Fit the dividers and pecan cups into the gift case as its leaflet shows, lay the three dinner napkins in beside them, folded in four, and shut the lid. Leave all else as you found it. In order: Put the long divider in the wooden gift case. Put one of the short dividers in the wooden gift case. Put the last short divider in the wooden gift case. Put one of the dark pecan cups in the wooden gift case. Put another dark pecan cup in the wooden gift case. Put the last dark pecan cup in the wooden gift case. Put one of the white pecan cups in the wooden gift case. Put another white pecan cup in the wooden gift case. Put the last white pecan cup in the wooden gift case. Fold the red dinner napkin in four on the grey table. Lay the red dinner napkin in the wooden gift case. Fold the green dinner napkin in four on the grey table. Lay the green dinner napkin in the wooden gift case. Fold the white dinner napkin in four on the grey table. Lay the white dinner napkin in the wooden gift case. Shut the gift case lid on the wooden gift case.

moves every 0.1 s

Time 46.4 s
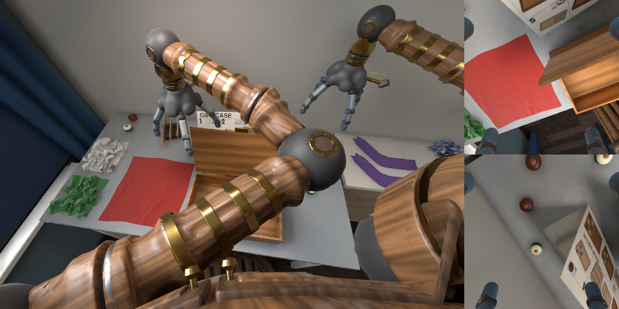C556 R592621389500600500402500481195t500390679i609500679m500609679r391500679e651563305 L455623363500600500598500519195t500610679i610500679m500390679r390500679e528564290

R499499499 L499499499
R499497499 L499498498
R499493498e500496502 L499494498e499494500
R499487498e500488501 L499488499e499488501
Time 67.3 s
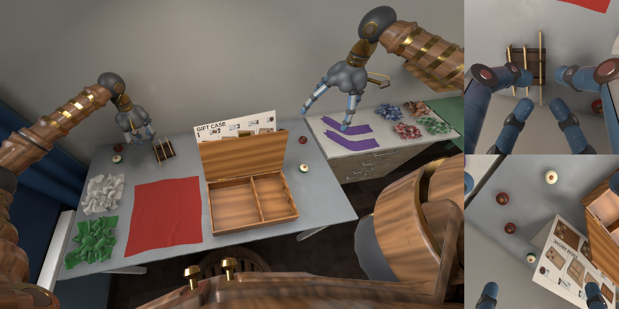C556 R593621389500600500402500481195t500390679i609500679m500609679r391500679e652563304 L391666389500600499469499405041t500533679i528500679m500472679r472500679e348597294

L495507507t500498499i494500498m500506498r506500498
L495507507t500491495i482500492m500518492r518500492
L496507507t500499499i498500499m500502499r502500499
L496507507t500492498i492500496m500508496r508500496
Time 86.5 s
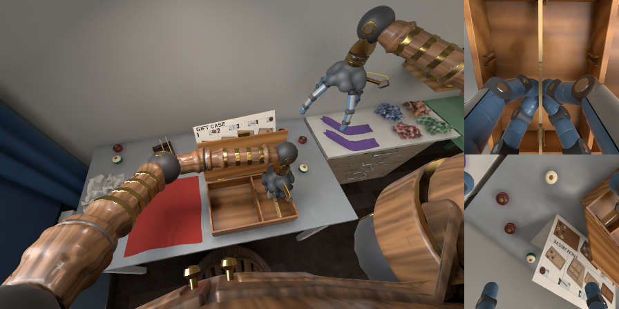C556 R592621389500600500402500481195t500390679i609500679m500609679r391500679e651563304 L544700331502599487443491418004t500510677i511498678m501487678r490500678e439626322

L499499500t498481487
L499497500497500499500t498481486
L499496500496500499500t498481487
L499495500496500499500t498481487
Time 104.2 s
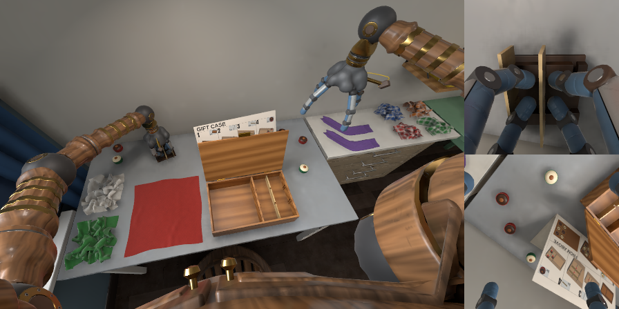C556 R593621389500600500402500481195t500390679i609500679m500609679r391500679e652563304 L396716404500600500468500405029t500525679i525500679m500476678r476500679e370609309

Lm500499501
hold
Lm501499501
Lt500497500i497500500m501502500r502500500
Lt500495500i495500500m501505500r504500500
Lt500495500i495500500m500505500r505500500
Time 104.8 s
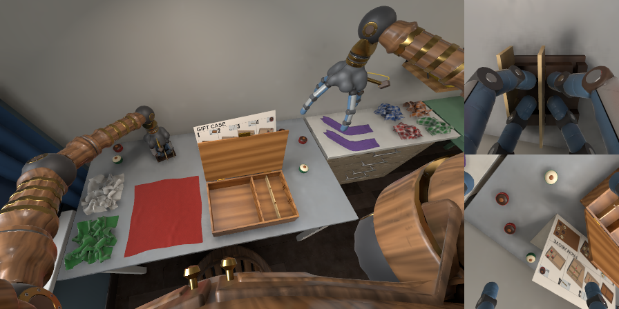C556 R593621389500600500402500481195t500390679i609500679m500609679r391500679e652563304 L396716404500600500468500405025t500522679i522500679m500477679r477500679e370610309

Lt500495500i495500500m500505500r505500500
Lt500495500i495500500m500506500r505500500
Lt500495500i495500500m500506500r505500500
Lt500495500i494500500m500506500r505500500
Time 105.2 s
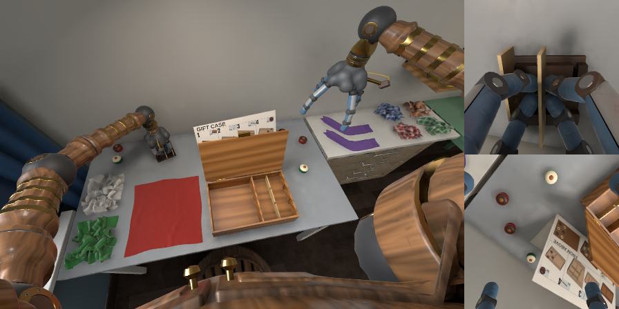C556 R593621389500600500402500481195t500390679i609500679m500609679r391500679e652563304 L396716404500600500468500405012t500516679i517500679m500484680r483500679e370610309

Li494500500m500506500r505500500
Lt500500499i499500499m500502499r503500500
Lt500490494i486500492m499515491r513499492
Lt500480488i474501482m499527481r526499482
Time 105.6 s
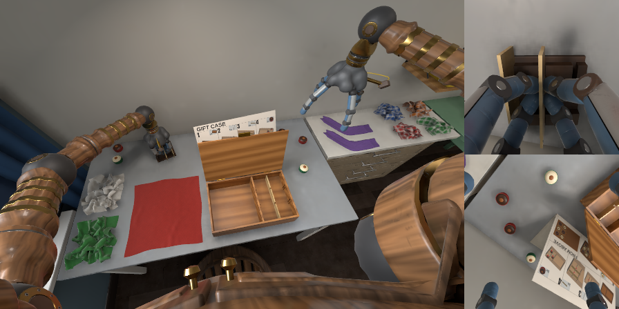C556 R593621389500600500402500481195t500390679i609500679m500609679r391500679e652563304 L396716404500600500468500405007t500514679i513499679m501487679r487501679e370610309

Lt500475483i466501474m499534473r533498474
Lm498534474r530498477
L499499498t500478485i468503476r529498478
Lm498533475
Lr529497478
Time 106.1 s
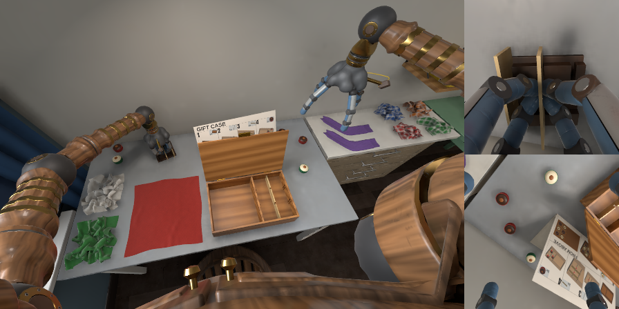C556 R593621389500600500402500481195t500390679i609500679m500609679r391500679e652563304 L396716404500600500468500405003t500511677i512498678m501489678r490501677e369610308

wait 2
L500497499
L500494499i468504476r529497479
L499490499
L499486498
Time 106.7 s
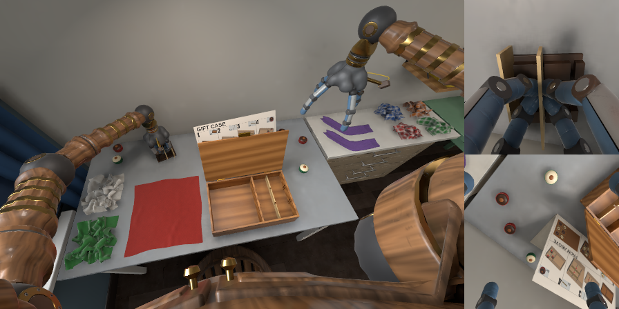C556 R593621389500600500402500481195t500390679i609500679m500609679r391500679e652563304 L396714404500600500468500405003t500511677i512498678m501489678r490501677e369609308

L499480498500499500500
L499476499i468505476r529496479
L499472499500500500500e493485501
L500469496e491484500
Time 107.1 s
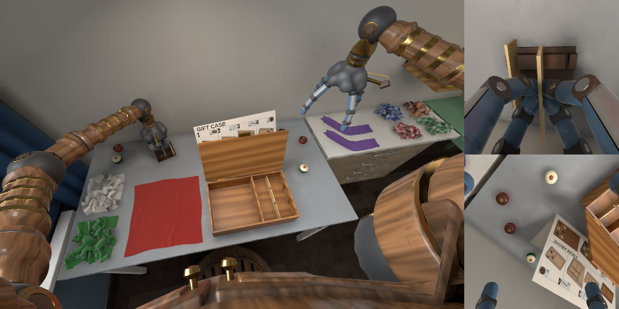C556 R593621389500600500402500481195t500390679i609500679m500609679r391500679e652563304 L396704403500600500469500405003t500511677i512498678m501489678r490501677e364604307

L501469491500502500500e489486498
L503473484499505500500
L506478476499508499500t501479485i468506475m497533474r528495479
L508484469499511499500
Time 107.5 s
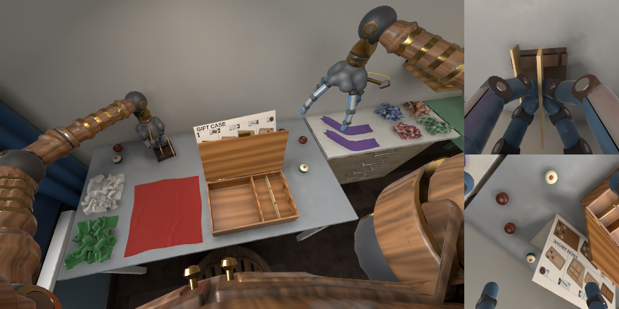C556 R593621389500600500402500481195t500390679i609500679m500609679r391500679e652563304 L398692397500600500462500407003t500511677i512498678m501489678r489501677e357599303

L509488465500512500500e483495483
L509489463500512500500e483494483
L509489463499512499500e485496483
L509489463498512499500t501479485i468507475r528494479e487497484
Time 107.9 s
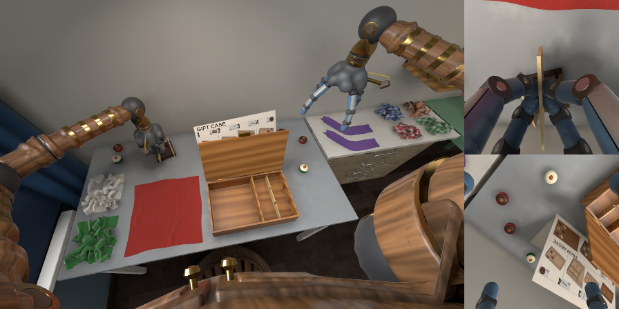C556 R593621389500600500402500481195t500390679i609500679m500609679r391500679e652563304 L403686382500600501446501416003t500511677i511499678m501489678r489501677e348597294

L509489464499512500500e488495485
L510490463499512500500e488495485
L510489463499512499500e489494486
L510489463499512499500
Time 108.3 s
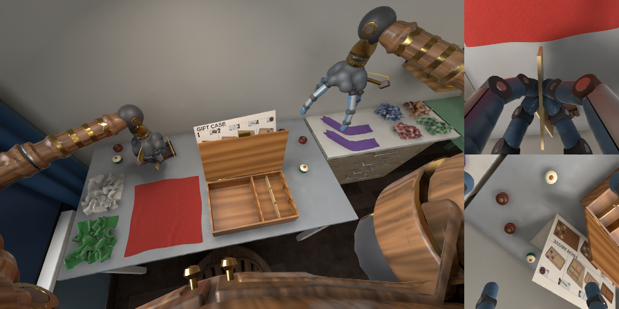C556 R593621389500600500402500481195t500390679i609500679m500609679r391500679e652564304 L407681366500600501431501427003t500511677i511499678m501489678r489501677e341594285

L511490464499512500500
L513492465499512500500t501479485i468508475r528493479
L517495466499512500500t501479485
L520498467499511500500t501479485m496533474e498497498
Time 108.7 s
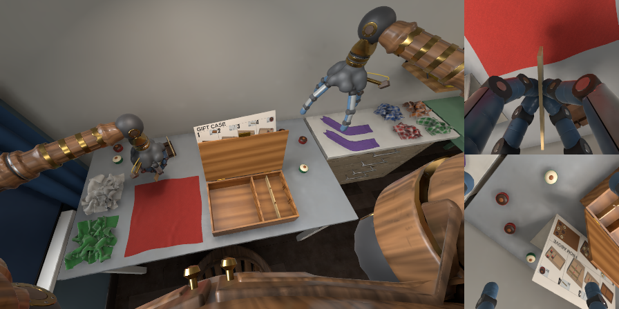C556 R593621389500600500402500481195t500390679i609500679m500609679r391500679e652564304 L413678351499600501419500441003t500511677i511499678m501489678r489501677e338593280

L521499468499511499500t501478485i468509475r528492479e499497500
L522499468499512499500t501478486
L523499468499512500500t501479486
L523500468499512500500t501478485
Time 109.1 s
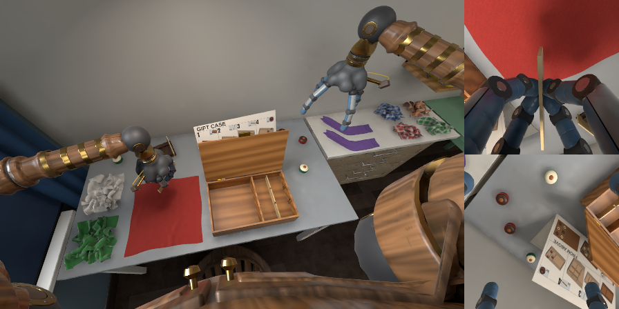C556 R593621389500600500402500481195t500390679i609500679m500609679r391500679e652563304 L422678338500600501411500455003t500511677i512499678m501489678r489501677e337592279

L522500468499511499500t501478486r528492480
L522500468499511500500t501478486
L523500468500512500500t501478486r528491480
L524500470500512500500t501478485i467510475
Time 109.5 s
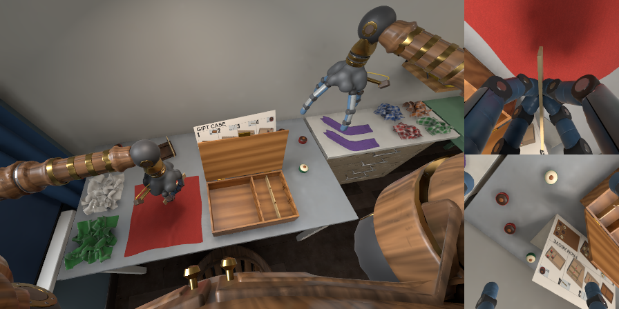C556 R593621389500600500402500481195t500390679i609500679m500609679r391500679e652563304 L434678323500600501403500474003t500511678i512499678m501489678r489501677e339593281

L525500476499511499500t501478485
L527500483499511499500t502478485e515502523
L532500492499512500500t502478485
L535501500500513500500t502478485
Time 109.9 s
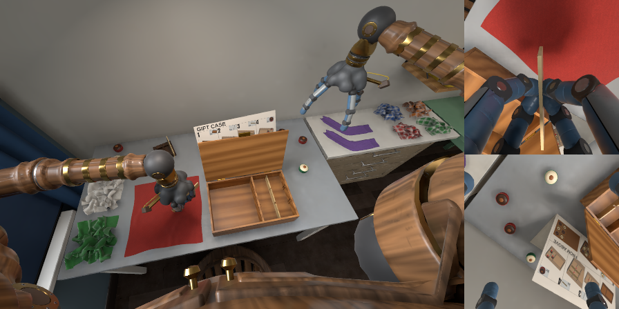C556 R593621390500600500402500481195t500390679i609500679m500609679r391500679e652563305 L445678316500600500401500489003t500511678i512499678m501489678r489501677e346595292

L537501505500513500500t502478485
L537501506500513499500t502478485i467511475
L536501505500512499500t502478485r528490480
L536500506500512499500t502478484m495534474
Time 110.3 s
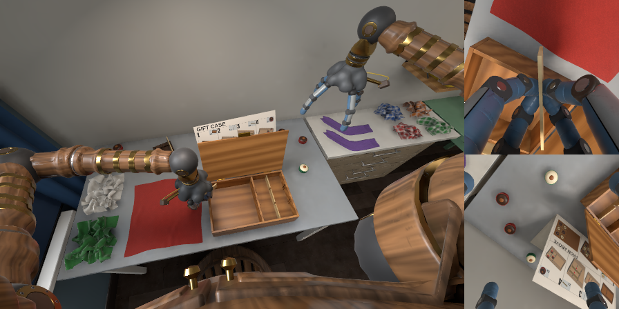C556 R593621389500600500402500481195t500390679i609500679m500609679r391500679e652563304 L463679318500600499401500511003t500511678i512499678m501489678r489501677e360598307

L537500507500513499500t502478485i467511474
L537501506501513500500t502478485
L537501506501512500500t502478485
L537501506500512499500t502478485i467512474e537498524
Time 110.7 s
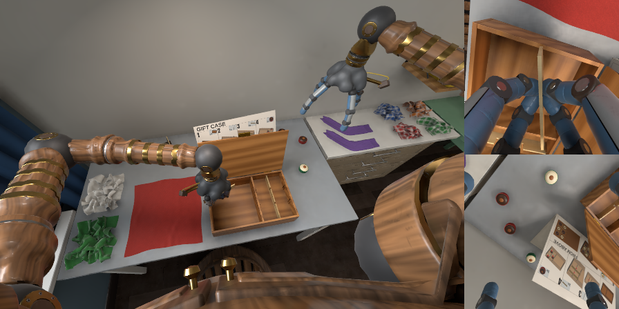C556 R593621389500600500402500481195t500390679i609500679m500609679r391500679e652563304 L480679321499600499405499531002t500511678i512499678m501489678r489501677e377599320

L537501506500513499500t502478485r527490480
L536500506501513499500t502478485
L537500506501512499500t502478485r527489480
L537501507501512499500t502478485
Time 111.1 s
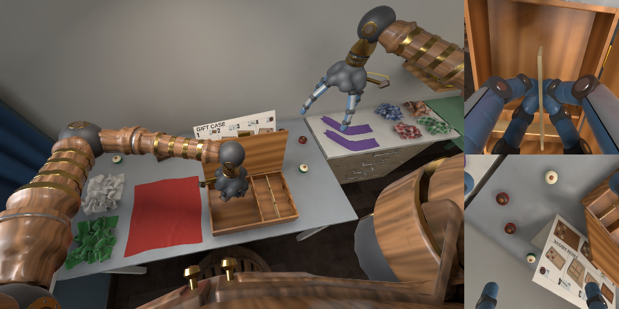C556 R592621389500600500402500481195t500390679i609500679m500609679r391500679e651563304 L497680325499600499413500549002t500511678i512499678m501489678r489501677e394598329

L536502507500511499500t502478485
L536502508500509499500t502478485e537498512
L536503510501505499500t502478485i467513474e537498510
L535504512t502478485e536502507
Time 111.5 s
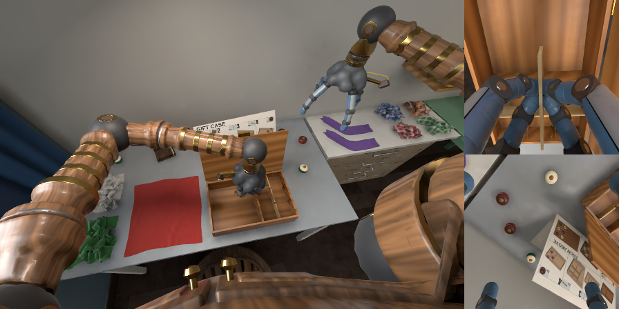C556 R592621389500600500402500481195t500390679i609500679m500609679r391500679e651563304 L513681329499600499420500560002t500511678i512499678m501489678r489501677e411598334

L534505512t502478485e535503505
L533506512t502478485m494534474
L531506512t502478485
L527507510t502478485r527488480
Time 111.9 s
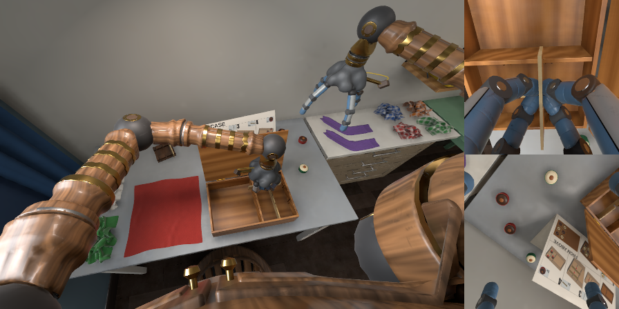C556 R592621389500600500402500481195t500390679i609500679m500609679r391500679e651563304 L529684335499600499420500560002t500511678i512499678m501489678r489501677e426599336

L520509507t502478485
L513511505t502478485
L507511503t502478485i467514474
L503510501t502478485
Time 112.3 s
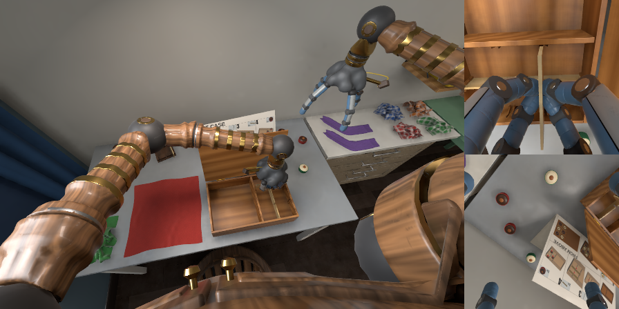C556 R592621389500600500402500481195t500390679i609500679m500609679r391500679e651563304 L536689338500600499420500560003t500511678i512499678m501489678r489501677e433602335

L501507499t502478485
L501504499t503478485
Lt503478485
Lt503478485
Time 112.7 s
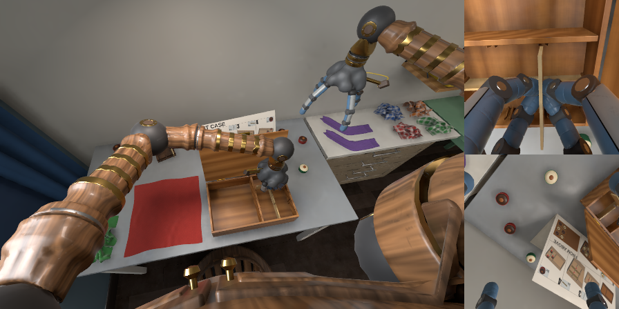C556 R592621389500600500402500481195t500390679i609500679m500609679r391500679e651563304 L537692338500600500420500560003t500511678i512499678m501489678r489501677e434603334

Lt503478485r527487480
Lt503478485
Lt503478484i467515473
Lt503478484
L499500499t503478484
L499501500499500501500t503478485m493534474
L499502501498499501500t503478485e506498501
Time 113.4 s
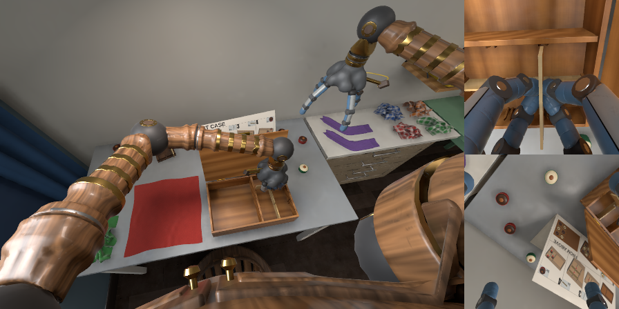C556 R592621389500600500402500481195t500390679i609500679m500609679r391500679e651563304 L536692338499600499420500560003t500511677i512499678m501489678r489501677e434603334

L499503501497499501500t503478485
L499504501497499501500t503478485
L500505501498499501500t503478485
L499505500499499501500t503478485r526486480
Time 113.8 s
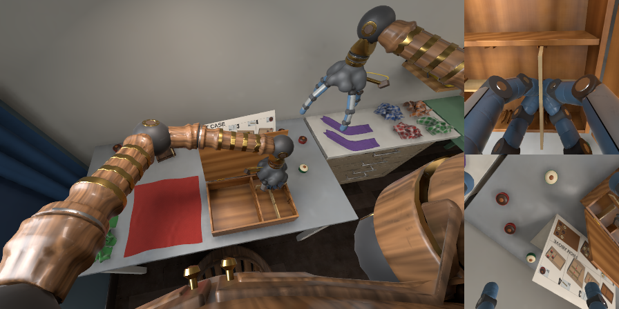C556 R592621389500600500402500481195t500390679i609500679m500609679r391500679e651563304 L536694339498600495419501559003t500511677i512499678m501489678r489501677e436603334

L499505499t503478485
L500505499t503478485i467516473
L501504499t503478485
L501503499500500499500t503478485
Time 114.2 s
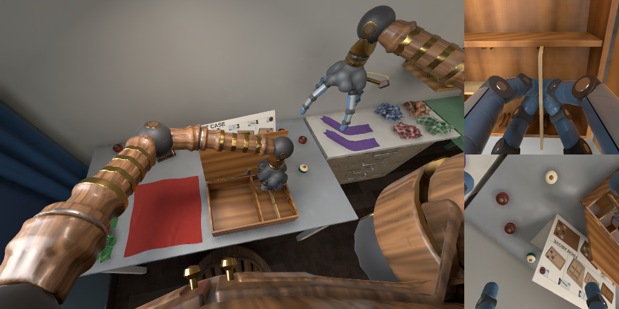C556 R592621389500600500402500481195t500390679i609500679m500609679r391500679e651563304 L537697339497600495419501558003t500511677i512499678m501489678r489501677e437605334

L500504499t503478485
L499505499t503478485
L499506498501500499500t503478485m493534473
L499507499t503478485
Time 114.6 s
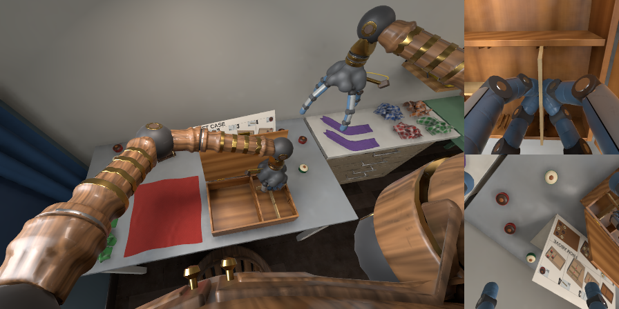C556 R592621389500600500402500481195t500390679i609500679m500609679r391500679e651563304 L537698339498600495419501558003t500511677i511499677m501489678r489501677e437606333

L498508499500500498500t503478485
L498507498t503479485
L498508498t503479485m492534473
L498509498t503479485r526486480
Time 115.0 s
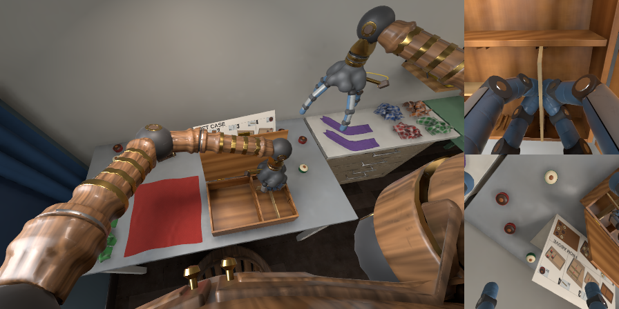C556 R592621389500600500402500481195t500390679i609500679m500609679r391500679e651563305 L537699340499600495419502558002t500511677i511499677m501489678r489501677e436607333

Li468501476m499533475r530499477
hold
hold
hold
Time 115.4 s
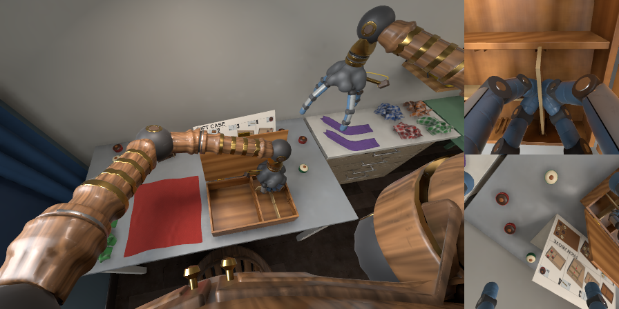C556 R592621389500600500402500481195t500390679i609500679m500609679r391500679e651563304 L537701339499600495419503558002t500511677i511498677m502489678r490501676e436607333

L498501499501500498500
L498500499501500497500
L497498498501500495500
L497497498501500494500
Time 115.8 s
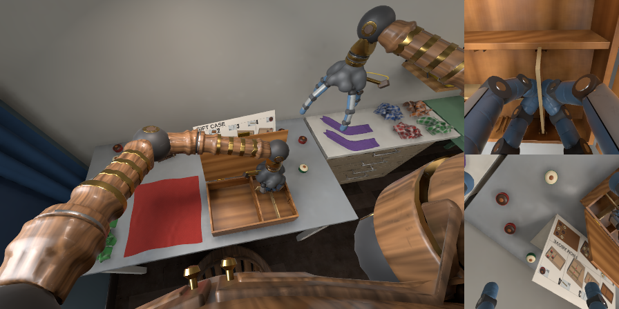C556 R592621389500600500402500481195t500390679i609500679m500609679r391500679e651563304 L537701339503600496419505558002t500511677i511498677m502489678r490501676e433608332

L497497499501500493500
L497497498501500493500e483502498
L497496498502500493500t500479486i468503476m498533475r530498478
L497496499502500493500
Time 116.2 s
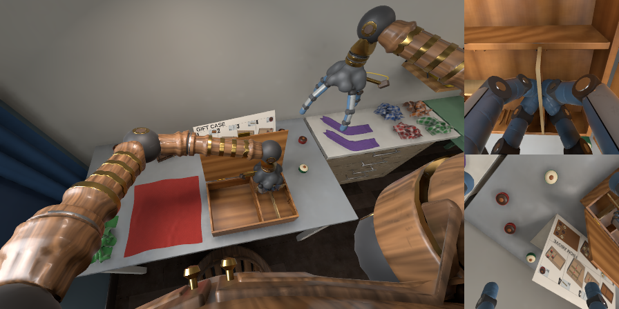C556 R592621389500600500402500481195t500390679i609500679m500609679r391500679e651563304 L537699339512599497420512559002t500511677i511498677m502489678r490501677e426609332

L497497499501500493500
L497497499501500493500
L497496498501500493500
L498496498501500494500
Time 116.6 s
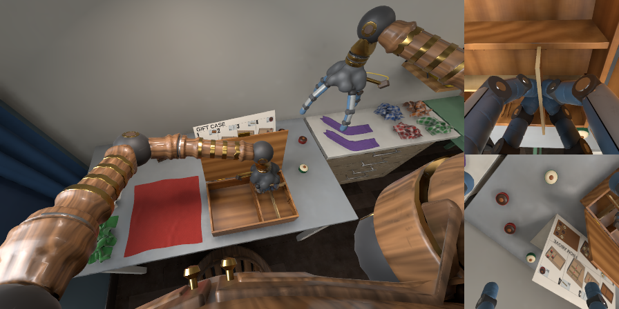C556 R592621389500600500402500481195t500390679i609500679m500609679r391500679e651563304 L536698339522598499421518559002t500511677i511498677m502489678r490501677e418612330

L500498499i468504476r529497478
L503499500
L504500500
hold
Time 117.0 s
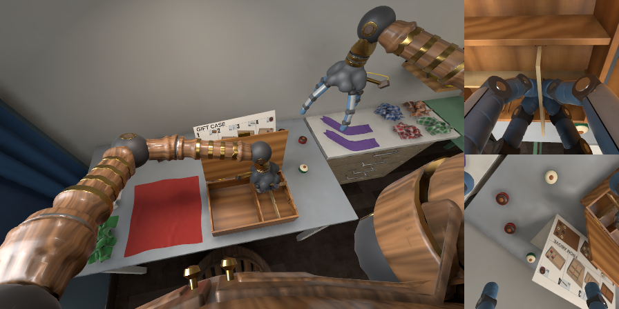C556 R592621389500600500402500481195t500390679i609500679m500609679r391500679e651563304 L537697339524597499422520559002t500511677i512498677m502489678r490501677e417612329

L500499499
hold
hold
hold
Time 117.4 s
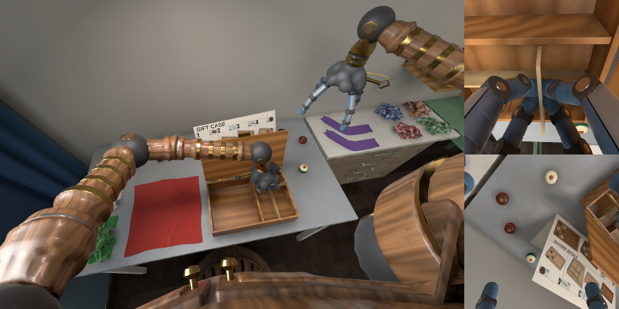C556 R592621389500600500402500481195t500390679i609500679m500609679r391500679e651563304 L537697339525597499422520559002t500511677i512498677m502489678r490501677e418612329

L500500499
L500502499i467505475r529496478
L500504499
L500505499
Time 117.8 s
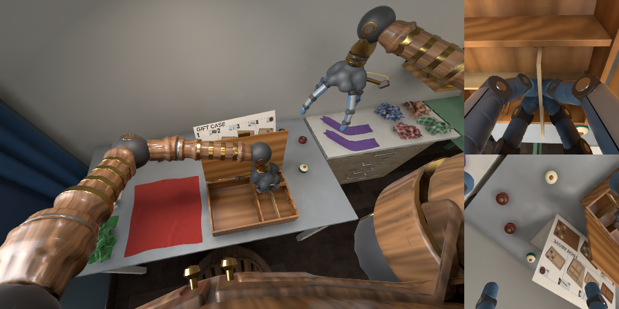C556 R592621389500600500402500481195t500390679i609500679m500609679r391500679e651563304 L537699339525597499422520559002t500511677i512499677m502489678r490501676e418613329

L500505499
L500506499
L500506498
L499506498
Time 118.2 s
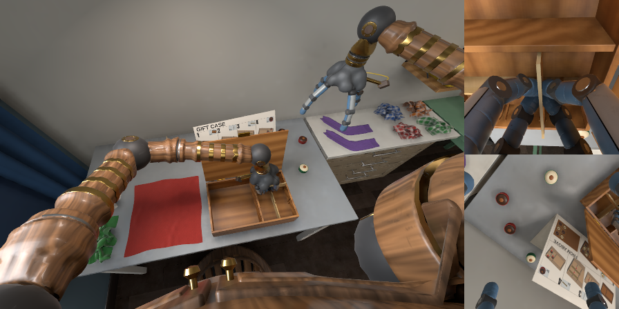C556 R592621389500600500402500481195t500390679i609500679m500609679r391500679e651563304 L537701339525597499422520559002t500511677i512499677m502489678r490501676e418614328

L499505498i467505475m497533475r529495479
L499505498
L499505499
L499505499
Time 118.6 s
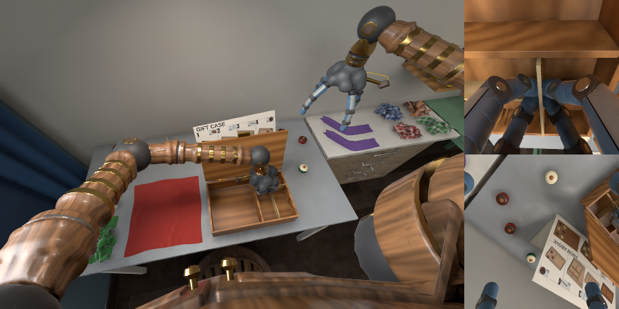C556 R592621389500600500402500481195t500390679i609500679m500609679r391500679e651563304 L537704339525597499422520559002t500511677i512499677m502489678r490501677e418615327

L499503499
L499502499
hold
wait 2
L499500499
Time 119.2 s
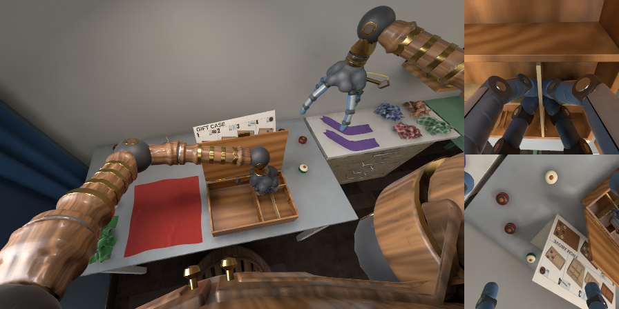C556 R592621389500600500402500481195t500390679i609500679m500609679r391500679e651563304 L537705339525597499422520559002t500511677i512499677m502489678r490501677e418616327

L499501499t501478485i467506475m496533475r529494479
L499502499
L499503498
L499504499
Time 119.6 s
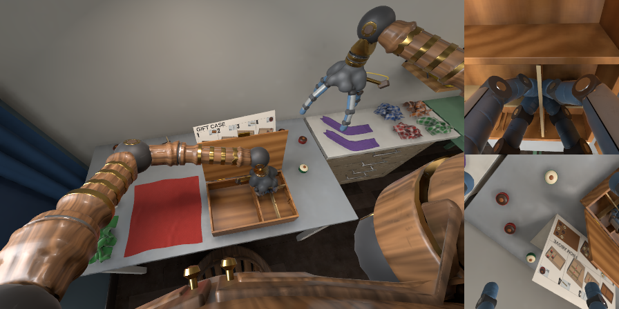C556 R592621389500600500402500481195t500390679i609500679m500609679r391500679e651563304 L537706339525597499422520559002t500511677i512499677m502489678r490501677e418617327

L500505499e504499501
L500506499
L500507499
L500508499
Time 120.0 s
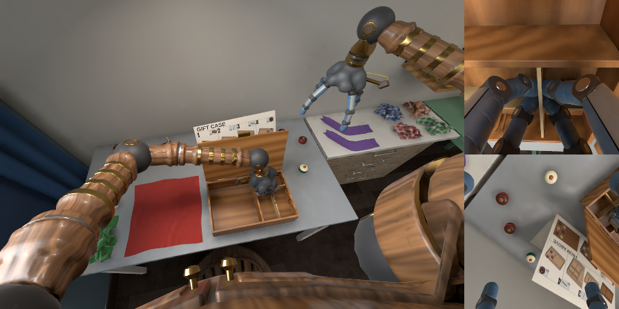C556 R592621389500600500402500481195t500390679i609500679m500609679r391500679e652564305 L537707340526597500422521559002t500511677i512498677m502489678r490501676e418617327

Li468502476m498533475r529499478
L500508499
hold
hold
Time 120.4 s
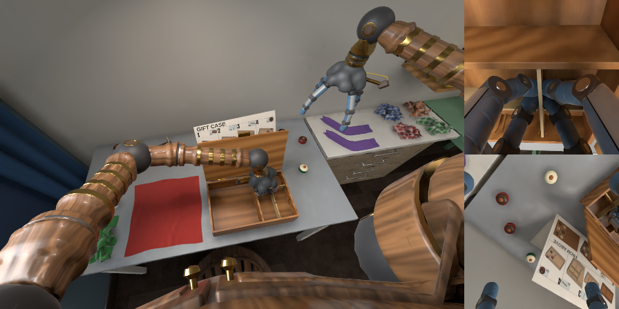C556 R592621390500600500402500481195t500390679i609500679m500609679r391500679e652564305 L537707340526597500422521559002t500511677i512498677m502489678r491502676e418617327

hold
L499506498t500480487i470502479m498530478r526498480
L499505498t500491495i486501492m499515491r513499492
L498503498t500501500i500501500m501500500r499500500
L497501498i501500500m500499500
L497500498t500501499i501500499m500499499r499500499
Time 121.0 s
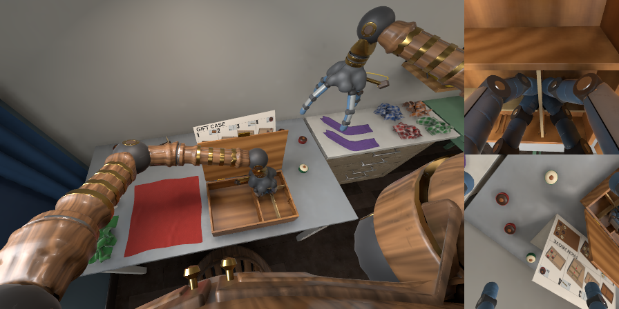C556 R592621389500600500402500481195t500390679i609500679m500609679r391500679e651563304 L536707339525597500422521559007t500513678i514498679m502486679r489502677e417617327

L498498498t500501499i501500499m500499499r498500499
Lt500503499i502500499m500498499r497500499
Lt500502500i503500499r498500500
Lt500502501i503501500m499497500r497499501
